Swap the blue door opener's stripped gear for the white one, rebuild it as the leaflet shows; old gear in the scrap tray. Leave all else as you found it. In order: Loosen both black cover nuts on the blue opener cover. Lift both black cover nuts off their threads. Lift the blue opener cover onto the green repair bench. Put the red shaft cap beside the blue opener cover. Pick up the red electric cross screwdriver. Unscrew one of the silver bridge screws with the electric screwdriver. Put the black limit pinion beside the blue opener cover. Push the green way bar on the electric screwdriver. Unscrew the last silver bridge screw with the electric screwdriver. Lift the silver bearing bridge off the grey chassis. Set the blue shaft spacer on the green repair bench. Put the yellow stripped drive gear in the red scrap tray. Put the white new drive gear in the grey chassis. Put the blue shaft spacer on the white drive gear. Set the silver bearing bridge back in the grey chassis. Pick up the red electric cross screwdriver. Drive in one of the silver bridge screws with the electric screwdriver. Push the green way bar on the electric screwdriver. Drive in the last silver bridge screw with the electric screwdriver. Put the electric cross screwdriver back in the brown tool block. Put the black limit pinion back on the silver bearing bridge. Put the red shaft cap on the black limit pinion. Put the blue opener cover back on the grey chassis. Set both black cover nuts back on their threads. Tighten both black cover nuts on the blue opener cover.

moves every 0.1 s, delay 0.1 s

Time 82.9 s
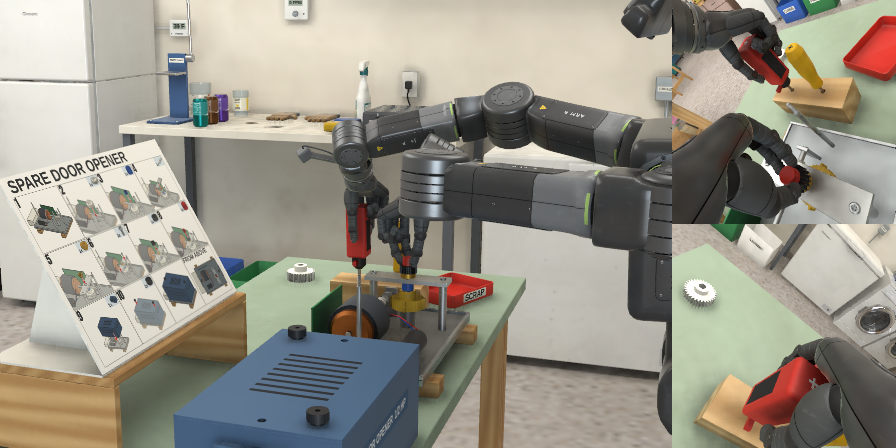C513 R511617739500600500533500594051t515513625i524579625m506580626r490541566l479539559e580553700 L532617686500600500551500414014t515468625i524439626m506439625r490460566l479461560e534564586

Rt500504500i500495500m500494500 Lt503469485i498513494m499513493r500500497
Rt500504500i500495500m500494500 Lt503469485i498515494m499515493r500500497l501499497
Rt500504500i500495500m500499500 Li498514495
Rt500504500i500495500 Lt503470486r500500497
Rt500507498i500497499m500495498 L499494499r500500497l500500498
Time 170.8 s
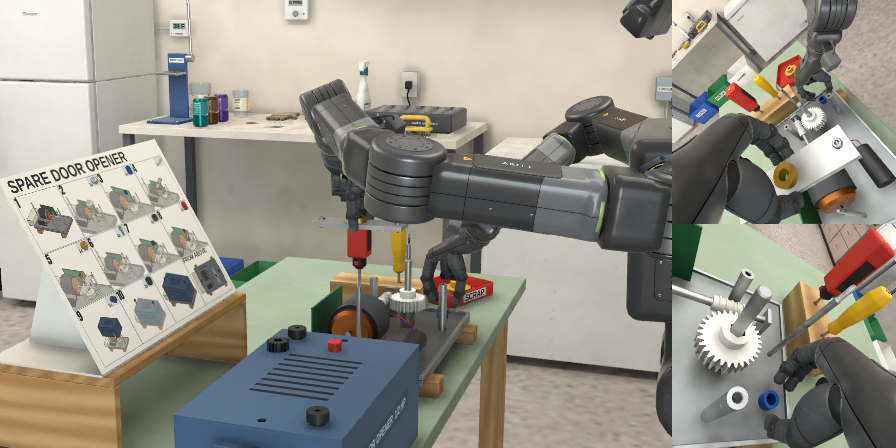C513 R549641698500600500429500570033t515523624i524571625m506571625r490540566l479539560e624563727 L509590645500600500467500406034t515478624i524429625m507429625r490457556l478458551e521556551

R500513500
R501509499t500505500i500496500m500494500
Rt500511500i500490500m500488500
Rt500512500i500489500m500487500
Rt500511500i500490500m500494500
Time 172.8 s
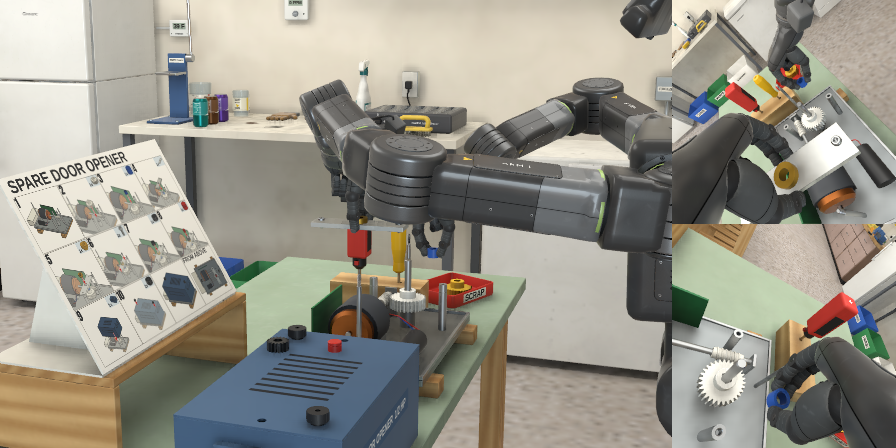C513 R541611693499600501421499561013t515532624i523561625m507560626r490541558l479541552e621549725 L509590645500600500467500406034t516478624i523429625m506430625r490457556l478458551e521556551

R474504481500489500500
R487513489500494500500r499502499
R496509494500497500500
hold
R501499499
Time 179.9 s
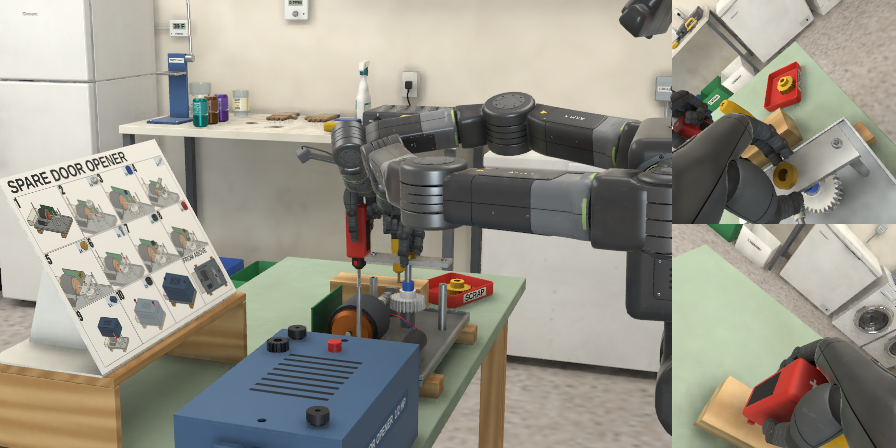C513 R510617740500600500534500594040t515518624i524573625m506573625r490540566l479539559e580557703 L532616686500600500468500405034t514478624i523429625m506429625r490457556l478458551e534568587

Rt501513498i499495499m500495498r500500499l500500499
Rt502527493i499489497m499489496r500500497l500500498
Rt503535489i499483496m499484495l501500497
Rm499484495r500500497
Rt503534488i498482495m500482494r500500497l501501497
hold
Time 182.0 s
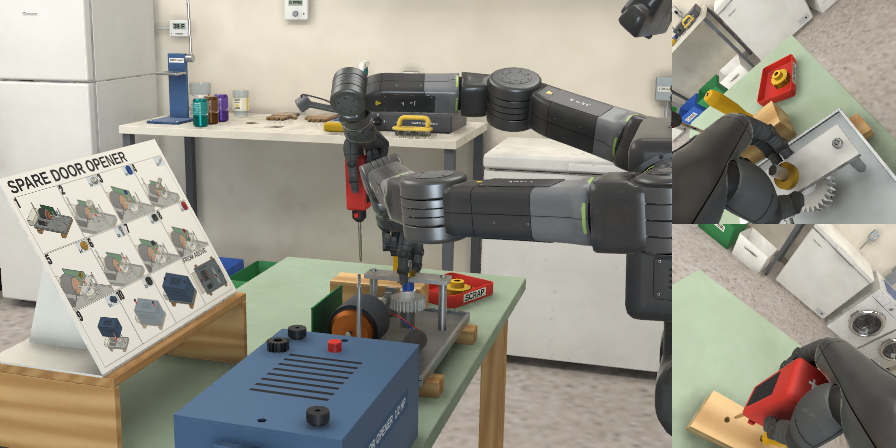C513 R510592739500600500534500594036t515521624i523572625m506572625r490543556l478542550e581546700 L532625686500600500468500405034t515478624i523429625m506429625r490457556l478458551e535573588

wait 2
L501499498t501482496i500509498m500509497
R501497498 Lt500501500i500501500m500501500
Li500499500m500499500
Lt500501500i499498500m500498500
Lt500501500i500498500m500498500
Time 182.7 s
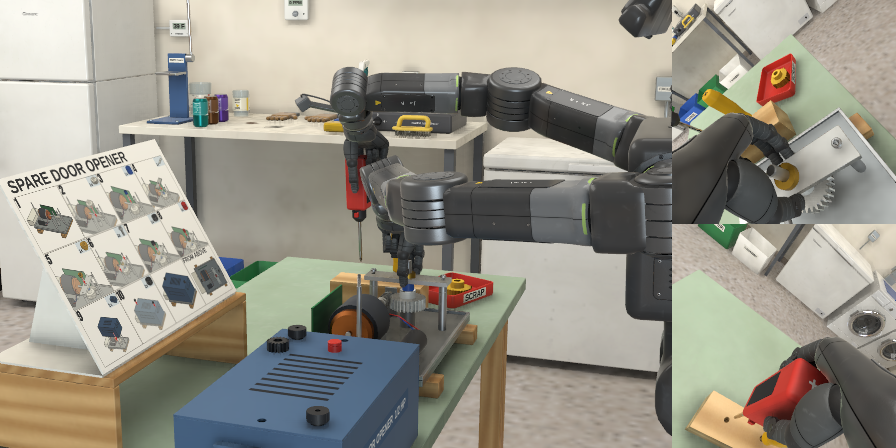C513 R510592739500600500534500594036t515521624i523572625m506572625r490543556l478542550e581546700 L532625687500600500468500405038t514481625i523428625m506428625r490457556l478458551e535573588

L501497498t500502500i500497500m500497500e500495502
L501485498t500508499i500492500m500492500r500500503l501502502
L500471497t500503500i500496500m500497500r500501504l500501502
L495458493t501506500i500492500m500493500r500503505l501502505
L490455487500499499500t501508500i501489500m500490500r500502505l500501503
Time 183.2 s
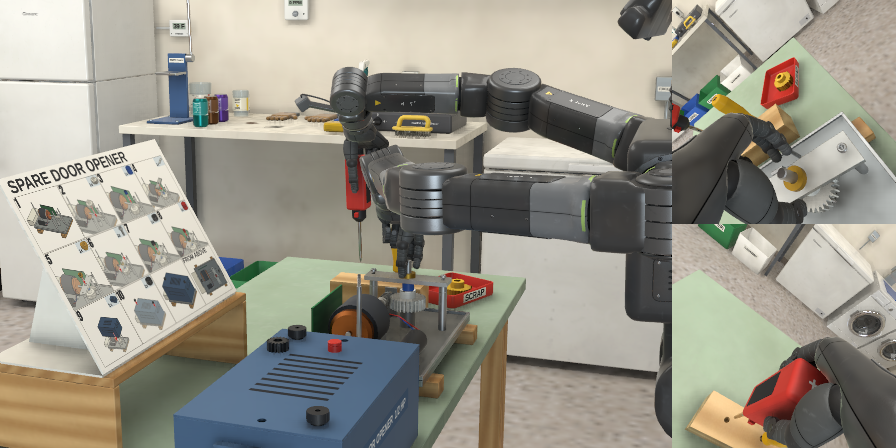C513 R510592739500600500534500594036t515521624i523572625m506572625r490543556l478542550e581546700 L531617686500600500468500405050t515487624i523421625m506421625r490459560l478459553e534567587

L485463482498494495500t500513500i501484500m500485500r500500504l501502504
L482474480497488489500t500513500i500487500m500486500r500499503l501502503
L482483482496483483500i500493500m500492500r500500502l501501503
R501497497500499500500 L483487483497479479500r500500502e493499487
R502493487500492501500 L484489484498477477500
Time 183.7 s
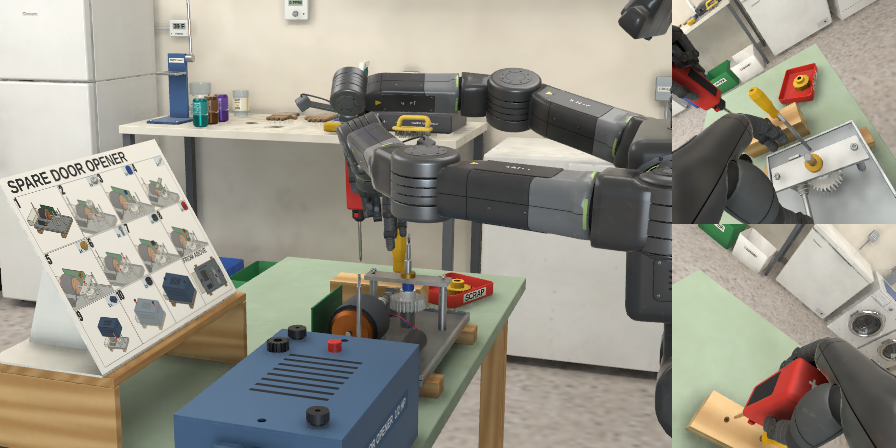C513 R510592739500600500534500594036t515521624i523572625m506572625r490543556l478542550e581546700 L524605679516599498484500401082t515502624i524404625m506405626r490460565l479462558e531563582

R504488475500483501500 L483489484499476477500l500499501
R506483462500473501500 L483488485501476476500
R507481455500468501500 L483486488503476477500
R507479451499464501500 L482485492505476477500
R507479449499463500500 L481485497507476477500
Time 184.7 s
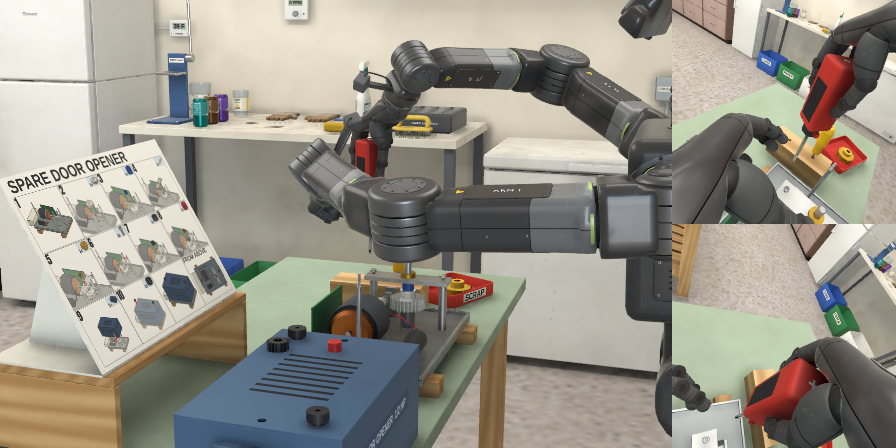C513 R516578699498600499435500576036t514521624i523572625m506572625r490543556l478542550e605536715 L510591678565555553563500423083t515502624i524404625m506404626r490459566l479461559e523573560

R504503473499480500500 L496495511514479485500
R502506486499489500500 L498496507510487491500
L500498503504494496500
hold
R501498498 L501498498500500500500
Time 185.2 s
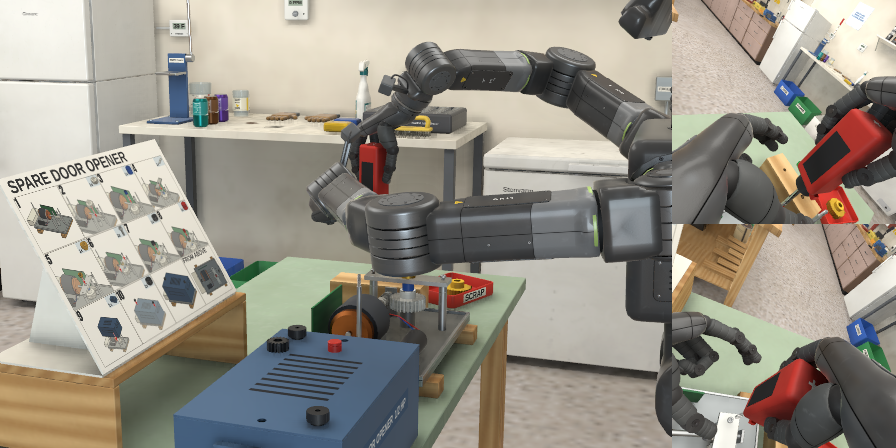C513 R516579692498600498422500563036t514521624i523572625m506572625r490543556l478542550e607537716 L508590683559537572577500437083t515502624i524404625m506404626r490459566l479461559e522575557

L501498497
hold
hold
hold
L506503504
L511507509
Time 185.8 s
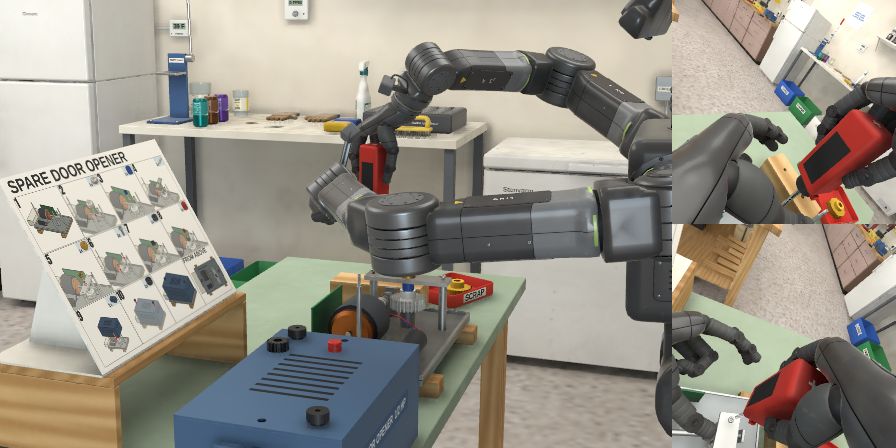C513 R516579692498600497422500563036t514521624i523572625m506572625r490543556l478542550e607538716 L508590682559537572577500437083t515502624i524404625m506404626r490459566l479461559e522575557

L515511513
L515511513
L514511512
L513509510
L511505504
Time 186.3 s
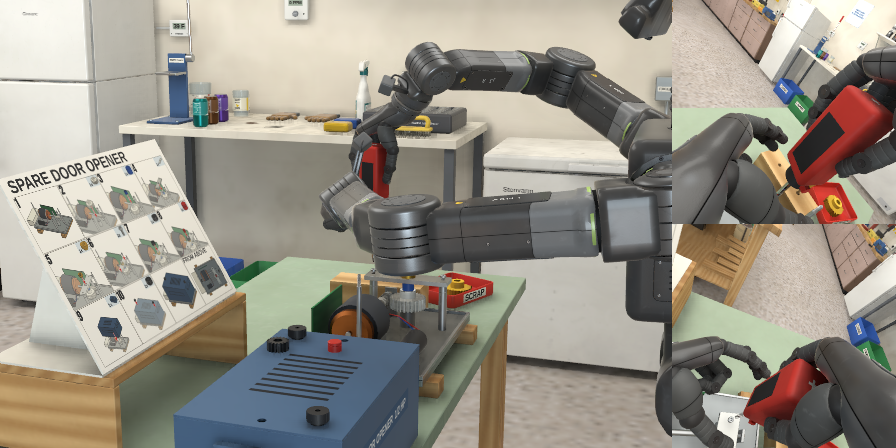C513 R517580692498600497422500563036t514521624i523572625m506572625r490543556l478542550e607538716 L514595688559537572577500436083t515502624i524404625m506404626r490459566l479461559e524577562

L509501497
L508498493
L508499491
L509499492
L509498493i500502500
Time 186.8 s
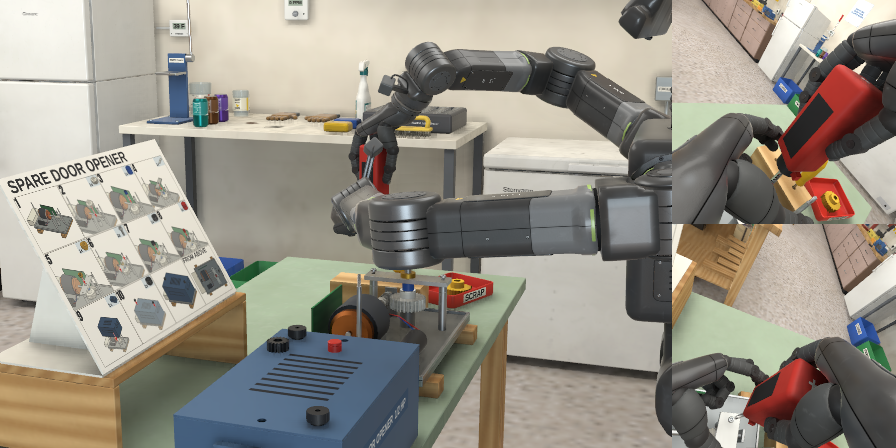C513 R517580692498600497422501563036t514521624i523572625m506572625r490543556l478542550e606537716 L518597688559537572577500437084t515502624i524401625m506404626r490459566l479461559e523574560

Rt504535488i499483496 L506498495i500505501
L502498497
L493498503
L485496505
L479493498
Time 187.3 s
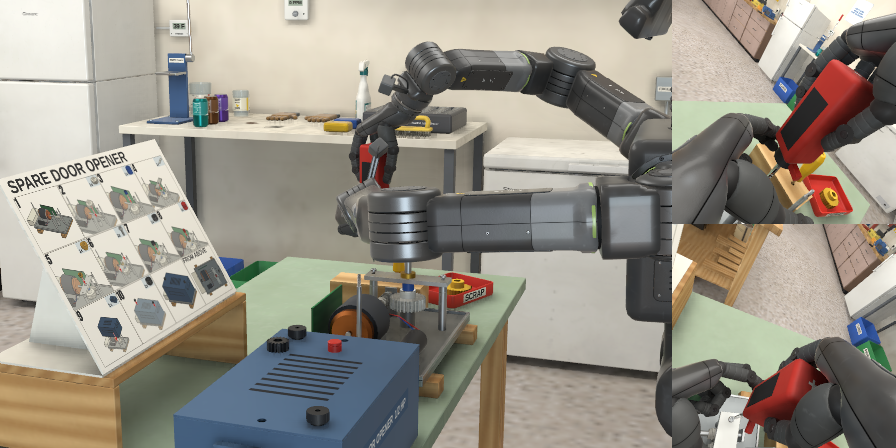C513 R517579692498600497422501563036t514521624i524572625m506572625r490543556l478542550e606537716 L519597687559538572577500436083t515502624i524404626m506404626r490459566l479461559e523573560

L480490487i500499500
L480488479
L482487478e497498485
L483488479
L486489483
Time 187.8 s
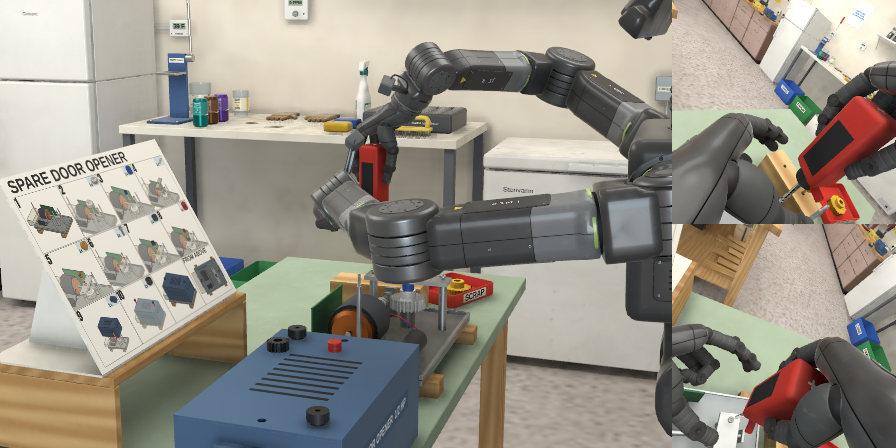C513 R516579692498600497422500563036t514521624i524572625m506572625r490543556l478542550e607537716 L508592681559537572577500437083t515502624i524404626m506404626r490459566l479461559e522577556

L491493489
hold
hold
hold
hold
hold
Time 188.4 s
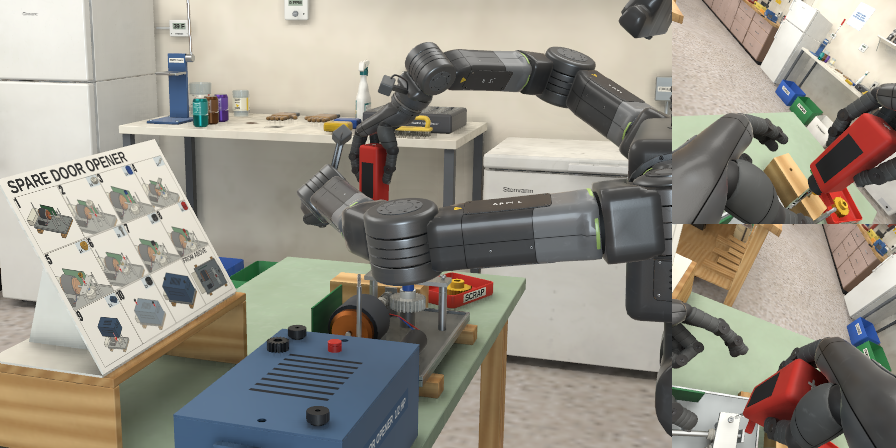C513 R517580692498600497422500563036t514521624i524572625m506572625r490543556l478542550e607537716 L505590678559537572577500436083t515502624i524404626m506404626r490459566l479461559e522577554

R501504498
R500510497
R501513497
R500509498
R501505499t505535488
hold
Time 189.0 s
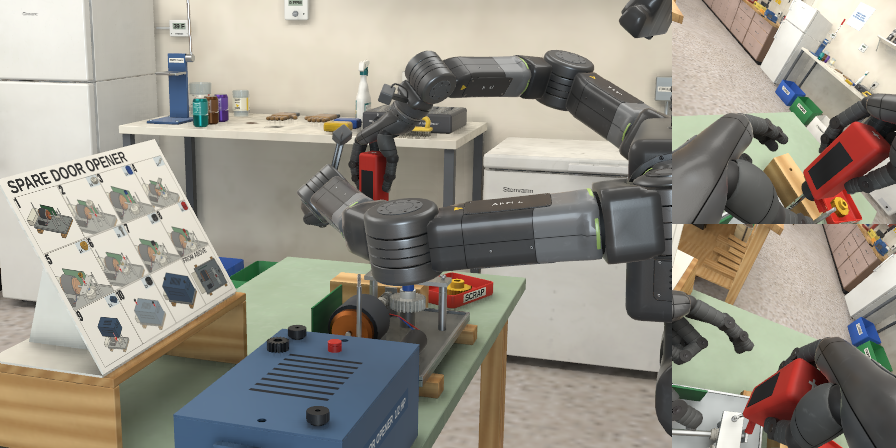C513 R516583692498600497422500563036t514521624i524572625m506572625r490543556l478542550e606539717 L505590678559537572577500436083t515502624i524404626m506404626r490459566l479461559e522577554

hold
hold
hold
hold
hold
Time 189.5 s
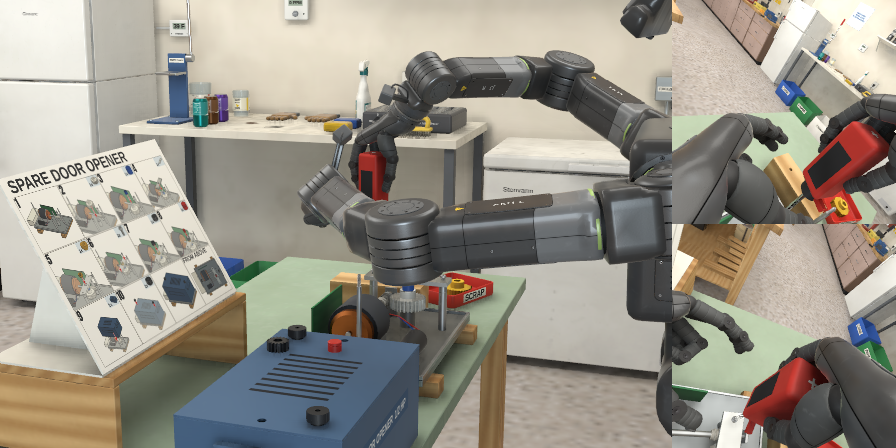C513 R516583692498600497422500563036t515521624i524572625m506572625r490543556l478542550e606539717 L505590678559537572577500436083t515502624i524404626m506404626r490459566l479461559e522577554

hold
hold
hold
hold
hold
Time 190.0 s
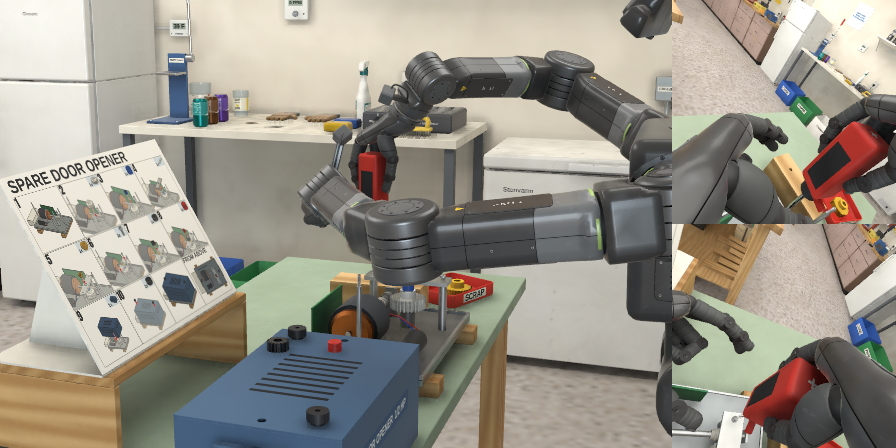C513 R516583692498600497422500563036t515521624i524572625m506572625r490543556l478542550e606539717 L505590678559537572577500436083t515502624i524404626m506404626r490459566l479461559e522577554

hold
hold
R501504499
hold
hold
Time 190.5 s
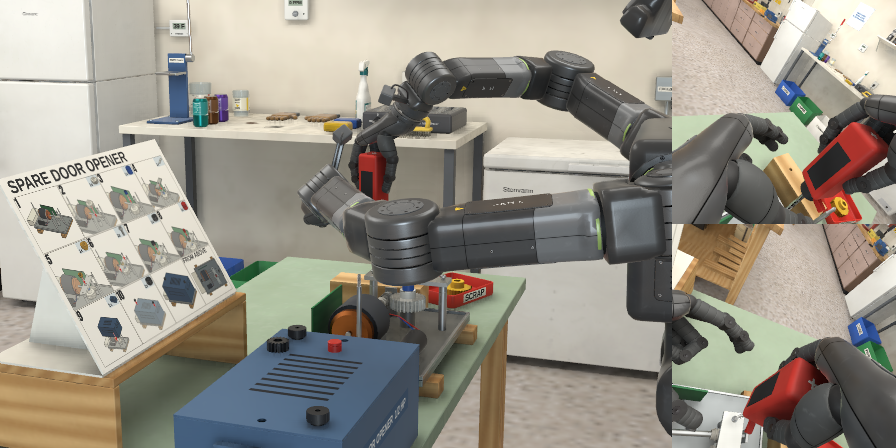C513 R516584692498600497422500563036t515521624i524572625m506572625r490543556l478542550e606539717 L505590678559537572577500436083t515502624i524404626m506404626r490459566l479461559e522577554

R501504499
hold
R501505499
hold
hold
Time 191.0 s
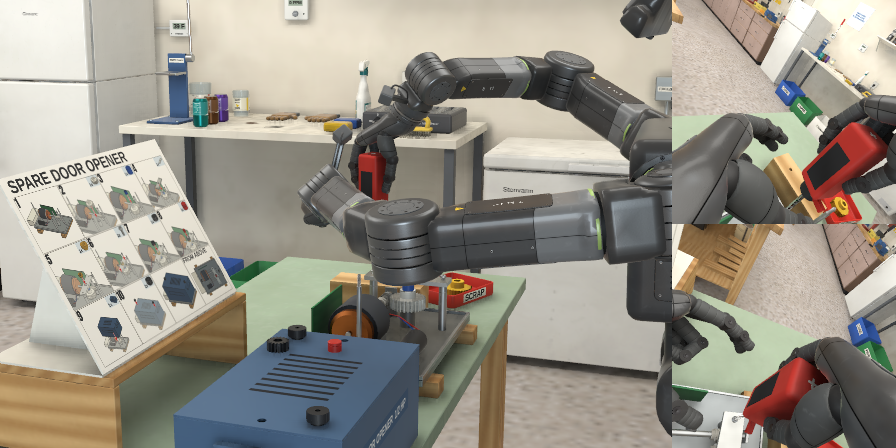C513 R516584692498600497422500563036t515521624i524572625m506572625r490543556l478542550e606539717 L505590678559537572577500436083t515502624i524404626m506404626r490459566l479461559e522577554

hold
hold
R501505499
hold
R502506499
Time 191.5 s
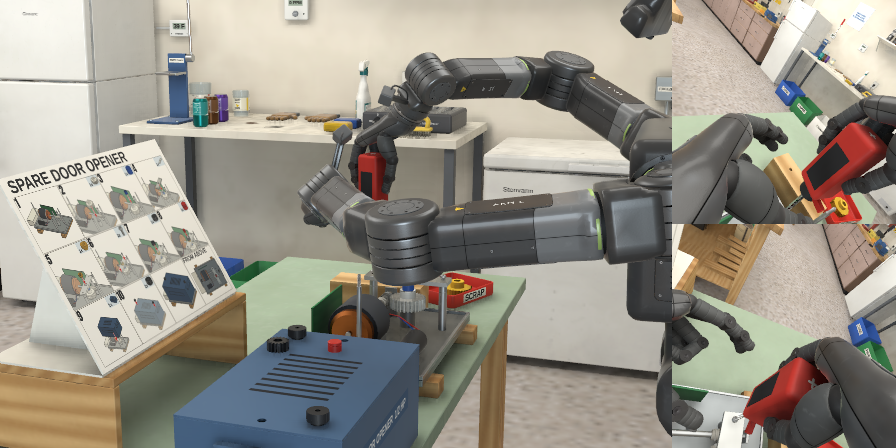C513 R516584692498600497422500563036t515521624i524572625m506572625r490543556l478542550e606539717 L505590678559537572577500436083t515502624i524404626m506404626r490459566l479461559e522577554

hold
hold
R501506500
hold
hold
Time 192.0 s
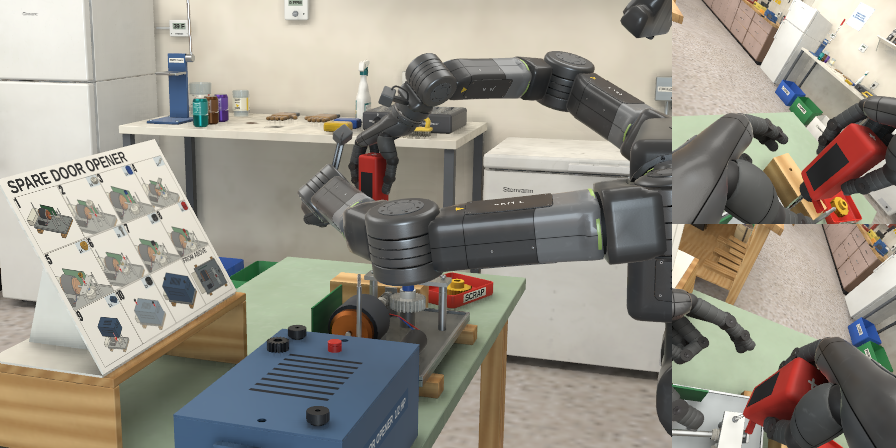C513 R516584692497600497422500563036t515521624i524572625m506572625r490543556l478542550e606540717 L505590678559537572577500436083t515502624i524404626m506404626r490459566l479461559e522577554

hold
R501506499
hold
R502506499
R502506500e501499500
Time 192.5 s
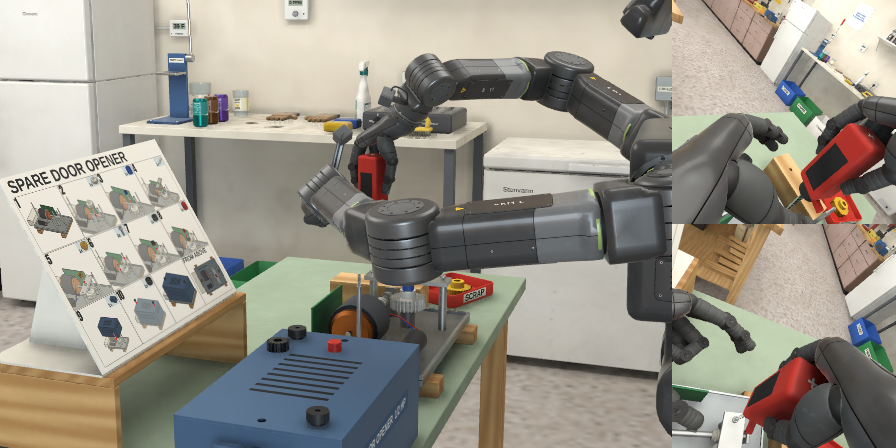C513 R516584692498600497422500563036t515521624i524572625m506572625r490543556l478542550e606540717 L505590678559537572577500436083t515502624i524404626m506404626r490459566l479461559e522577554

hold
hold
R501506499t506535488i497482495m499484495
hold
hold
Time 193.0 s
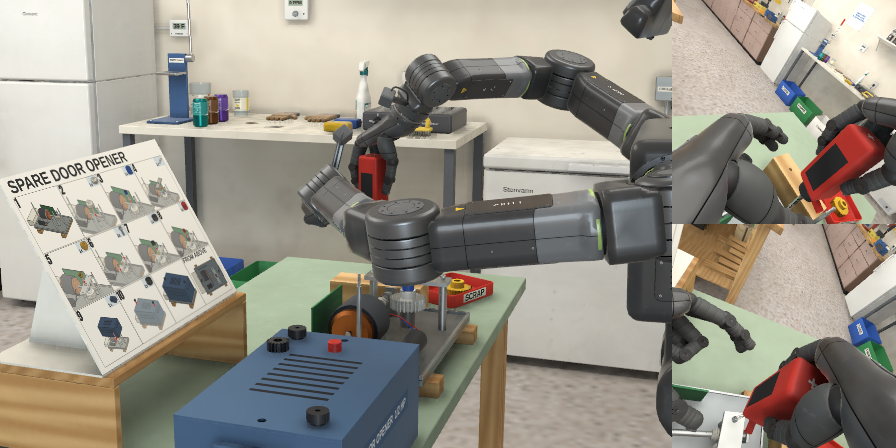C513 R516584692498600497422500563036t516521624i523572625m506572625r490543556l478542550e606539717 L505590678559537572577500436083t515502624i524404626m506404626r490459566l479461559e522577554

hold
hold
Rt502535488i499482495
hold
hold
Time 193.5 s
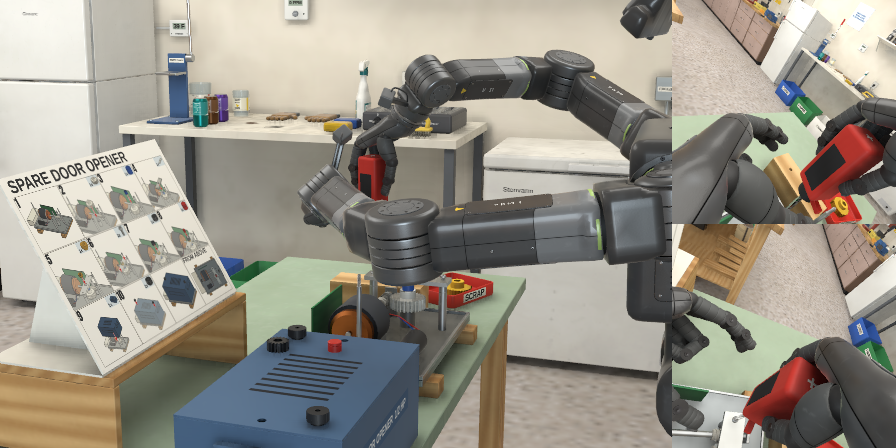C513 R516585692498600497422500563036t516521624i523572625m506572625r490543556l478542550e606539717 L505590678559537572577500436083t515502624i524404626m506404626r490459566l479461559e522577554

hold
hold
hold
Rt509534488m499482494
hold
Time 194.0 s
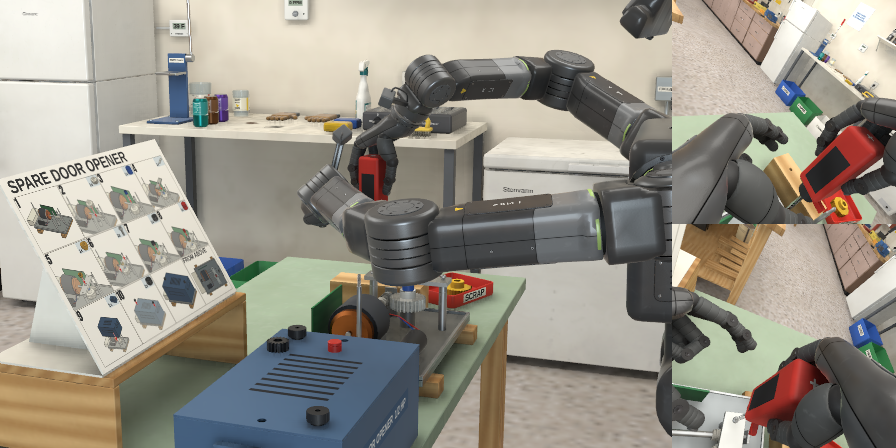C513 R516585692498600497422500562035t510522624i524571625m507573625r489544556l478542550e606539717 L505590678559537572577500436083t515502624i524404626m506404626r490459566l479461559e522577554

Rt513535488i497484496m498481494
hold
hold
Rt515536487m497481493
hold
R502506501t516536487
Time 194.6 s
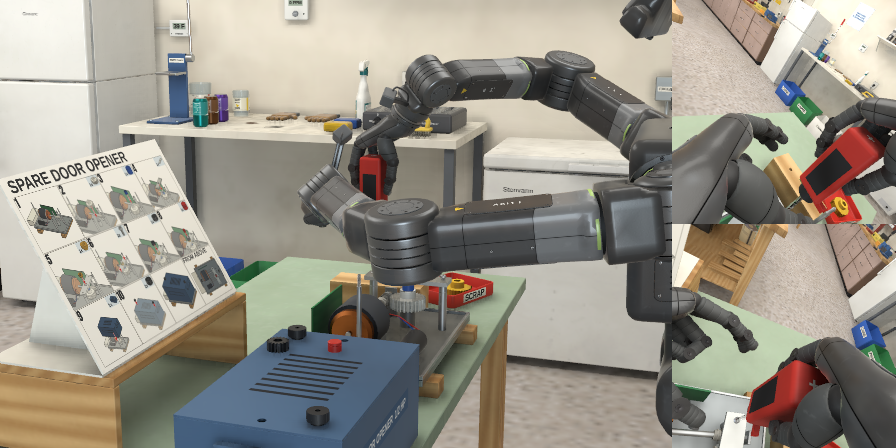C513 R516585691497600496421500561035t509521624i525569625m507573625r489544556l478542550e607539717 L505590678559537572577500436083t515502624i524404626m506404626r490459566l479461559e522577554

hold
Rt517536487
hold
Rt518536487
hold
Rt519537486i497485495
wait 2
R502501500501497498500
R502497500501491499500t520537486i497484495
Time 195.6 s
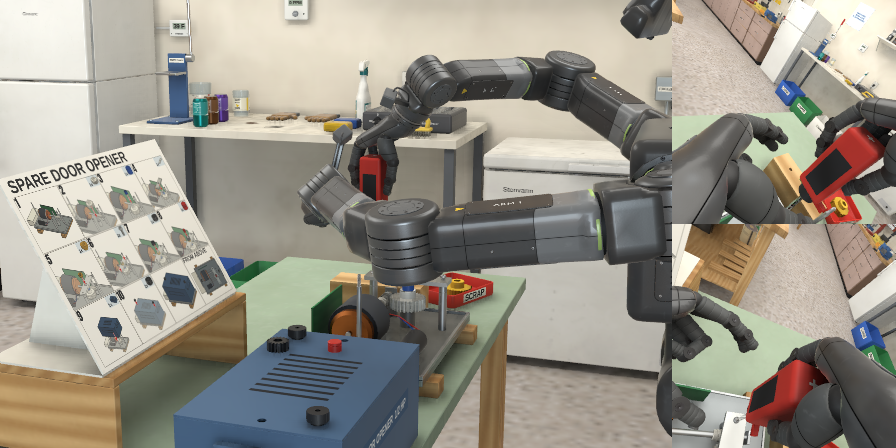C513 R516585691497600497420500560036t510521624i525570625m507573625r489544556l478542550e607539717 L505590678559537572577500436083t515502624i524404626m506404626r490459566l479461559e522577554

R502495500501488499500
R502493499500488500500
R501493498500490500500
R501493498500491501500
R501493497500492501500t511536486m499483494
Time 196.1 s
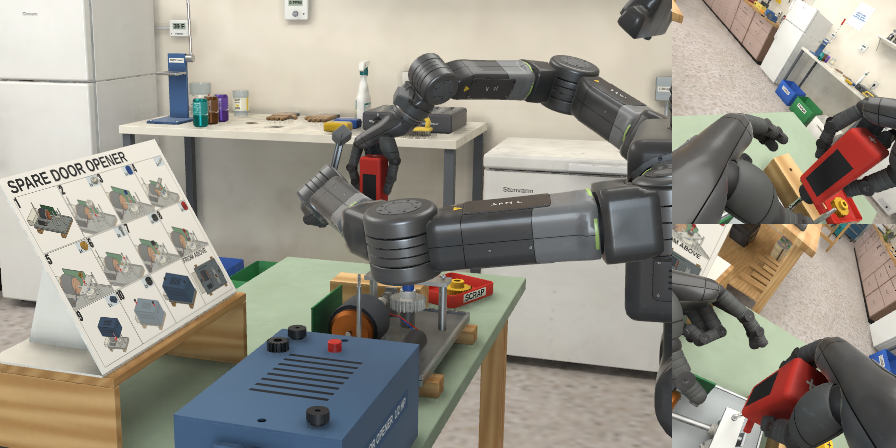C513 R516584692500600497408501540036t519521624i524572625m506571625r489543556l478542550e610541719 L505590678559537572577500436083t515502624i524404626m506404626r490459566l479461559e522577554

R501493497500492501500
R500493497500492500500
R501493497500493500500t506536487i498481495m499485495
hold
R501494497500499501500t503536487
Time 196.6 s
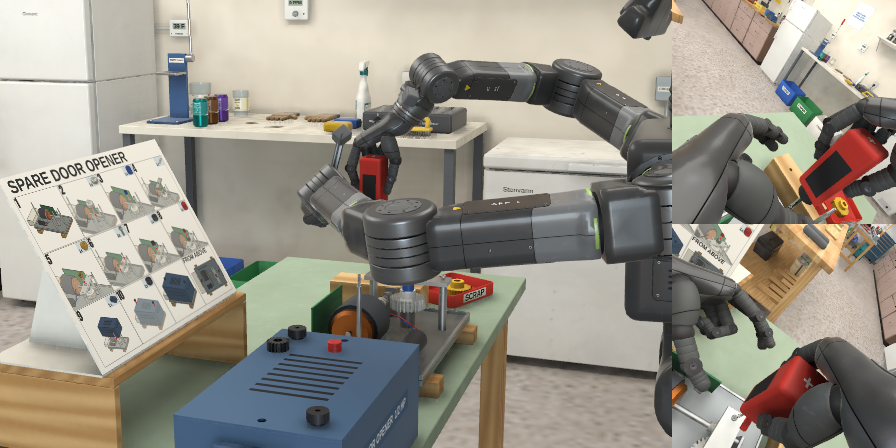C513 R516584692500600497404501528035t523521624i523572625m505570625r489543556l478542550e611543720 L505590678559537572577500436083t515502624i524404626m506404626r490459566l479461559e522577554

R501494498
Rt501535487
hold
R501494498500499500500
R502497498500497499500t499534488
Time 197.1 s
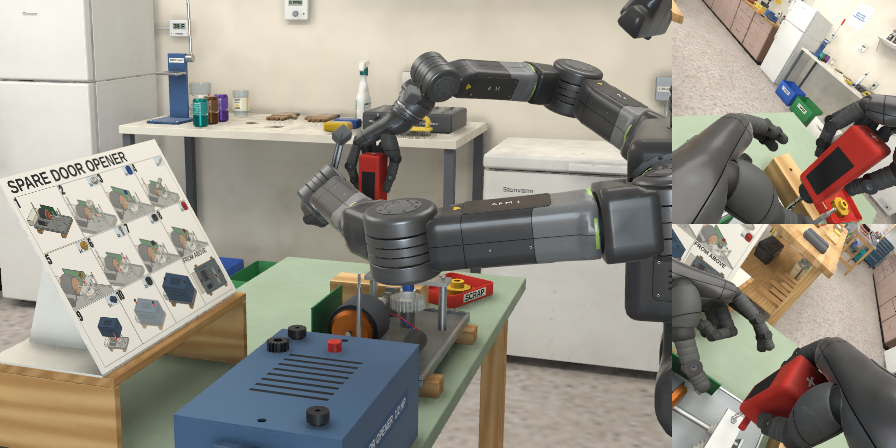C513 R516583691499600498404499527035t523521624i523573625m505570625r489543556l478542550e612543720 L505590678559537572577500436083t515502624i524404626m506404626r490459566l479461559e522577554

R501500499500495499500
R500500500499494499500t497534488m501486495
R500500499500495500500
R501499498500497500500
Rt498534488m500485494
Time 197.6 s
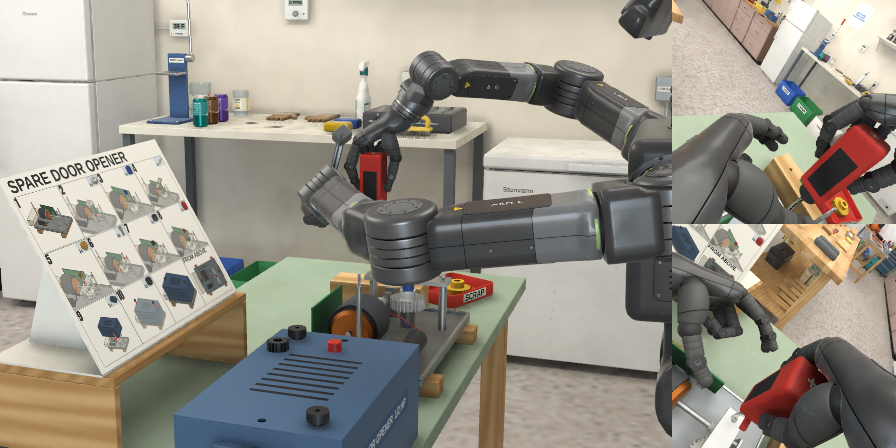C513 R516583691500600497402500520035t521521624i523573625m506571626r489543556l478542550e612544721 L505590678559537572577500436083t515502624i524404626m506404626r490459566l479461559e522577554

hold
Rt497534488
R501497499
R501493499
R501487498
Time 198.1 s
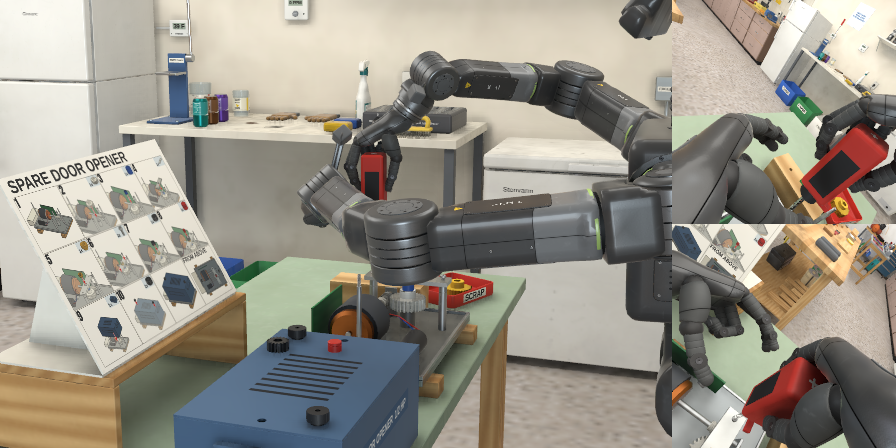C513 R516583691500600497402501520036t516522624i523572625m506572626r489543556l478542550e612544721 L505590678559537572577500436083t515502624i524404626m506404626r490459566l479461559e522577554

R503481497
R507478496500502500500
R519475493500506500500e510487499
R532475489501510500500
R544480485501514500500
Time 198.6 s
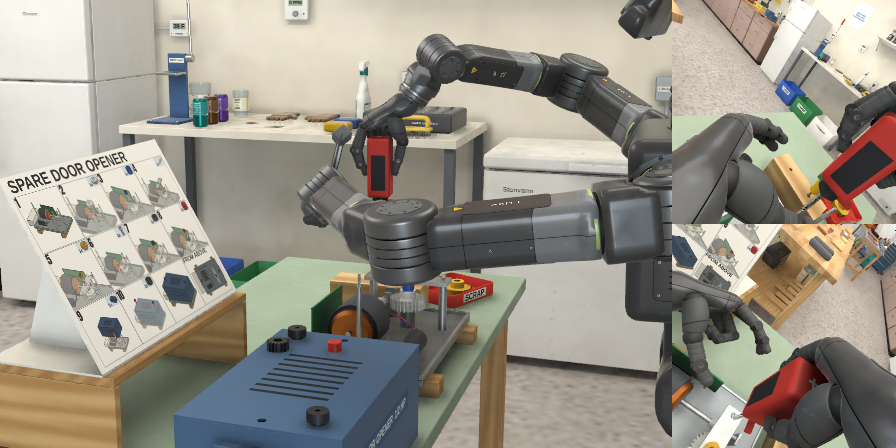C513 R523574690500600497404500527036t515522624i523572625m506573626r489543556l478542550e616539721 L505590678559537572577500436083t515502624i524404626m506404626r490459566l479461559e522577554

R550489483501516500500i499482495m499482493
R550503483501517500500
R545515485501515499500
R536520488500512499500e514504504
R526519491500509499500e509502502
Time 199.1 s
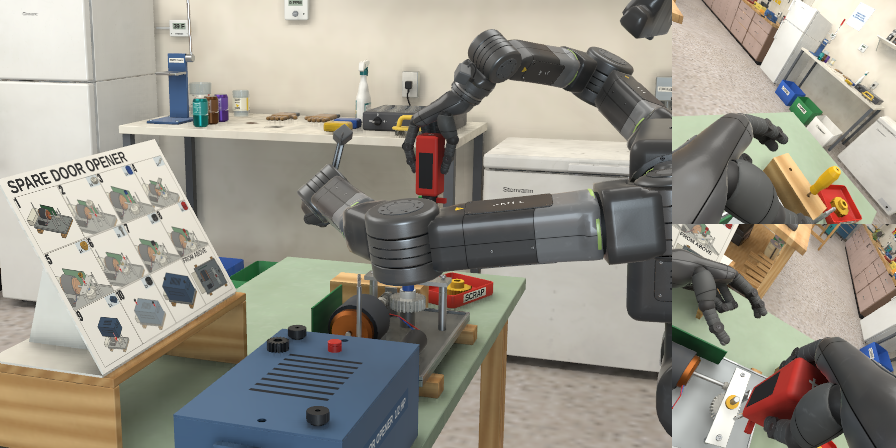C513 R544576683498600499413499550036t515522624i524572625m506573626r489543556l478542550e626539723 L505590678559537572577500436083t515502624i524404626m506404626r490459566l479461559e522577554

R514511494
hold
hold
R501498499
hold
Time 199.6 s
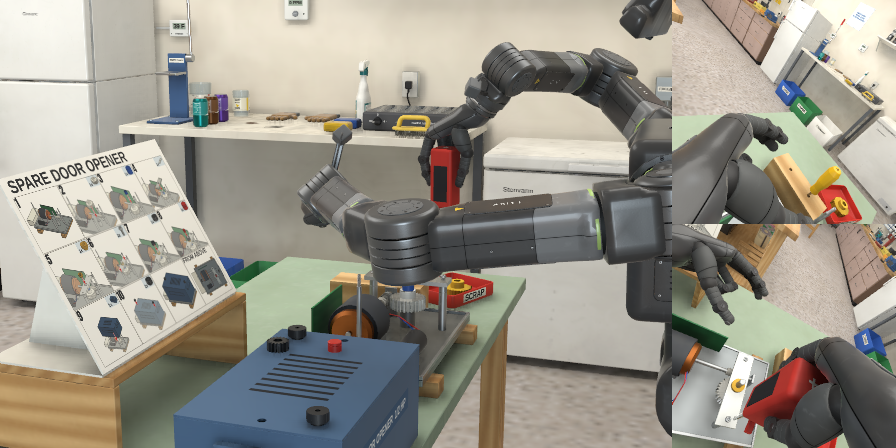C513 R548579682499600499415500553036t515522624i524572625m506573626r489543556l478542550e627539723 L505590678559537572577500436083t515502624i524404626m506404626r490459566l479461559e522577554

R501502498
R499508496
R499512495
R499511495
R500507497
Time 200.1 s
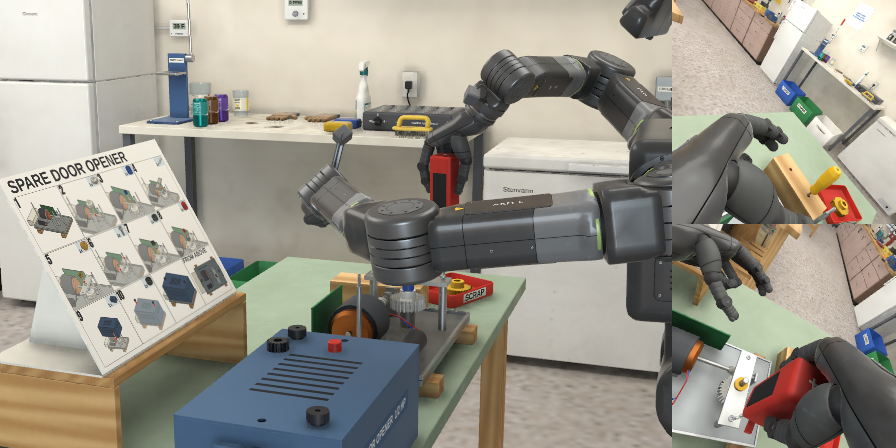C513 R547583681499600499415499553036t515522624i524572625m506572626r489543556l478542550e626540724 L505590678559537572577500436083t515502624i524404626m506404626r490459566l479461559e522577554

hold
R502506499
hold
hold
Rt505534488
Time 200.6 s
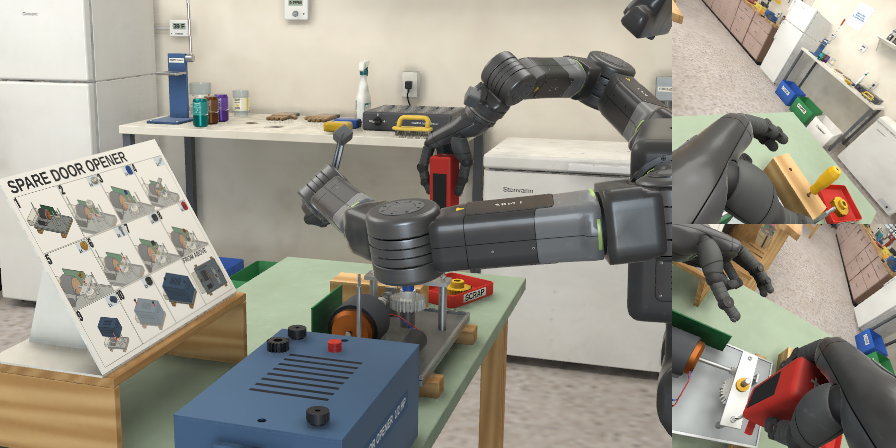C513 R547583681498600499415499553036t514521624i524572625m506573625r489543556l478542550e626540724 L505590678559537572577500436083t515502624i524404626m506404626r490459566l479461559e522577554

hold
hold
hold
hold
hold
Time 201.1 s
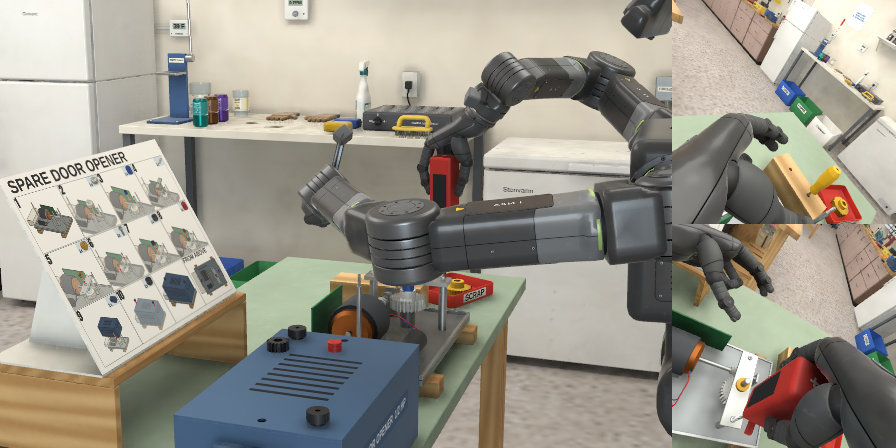C513 R547583681498600499415499553036t515521624i524572625m506572625r489543556l478542550e626540724 L505590678559537572577500436083t515502624i524404626m506404626r490459566l479461559e522577554

hold
hold
hold
hold
R501504499
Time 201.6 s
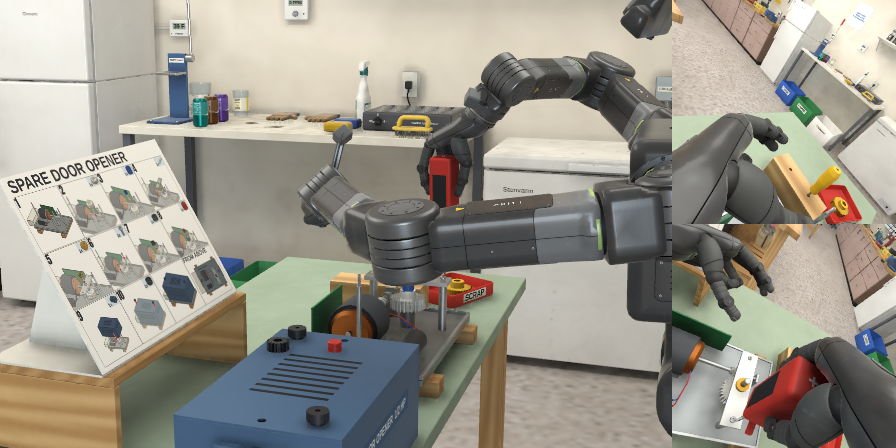C513 R547583681498600499415499553036t515521624i524572625m506572625r489543556l478542550e626540724 L505590678559537572577500436083t515502624i524404626m506404626r490459566l479461559e522577554

hold
R501505499
hold
hold
hold
